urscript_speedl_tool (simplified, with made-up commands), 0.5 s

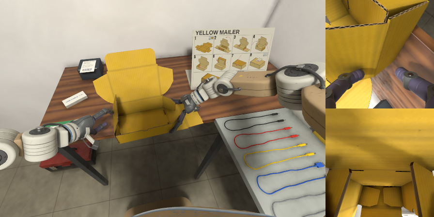R 19 528 399, -78 61 -15, 19 0 -98, 126, tips 0 -87 139, 0 85 140. L -221 464 337, 35 57 74, -54 77 -34, 45, tips 0 31 146, 0 -31 146. Base. Camera 1411, 0 76 65, 100 0 0

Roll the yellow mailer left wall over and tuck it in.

right: speedl(in_tool([0.000, 0.000, 0.000, 0.00, 0.00, 0.00]), a=5)
right: rq_move(0)
right: set_thumb([0.000, 0.011, 0.005])
right: set_index([0.000, -0.017, 0.005])
left: speedl(in_tool([0.001, -0.007, 0.065, 0.05, 0.05, -0.19]), a=5)
left: rq_move(163)
left: set_thumb([0.000, 0.000, 0.000])
left: set_index([0.000, 0.002, 0.001])
set_base([0.000, 0.000, 0.000])
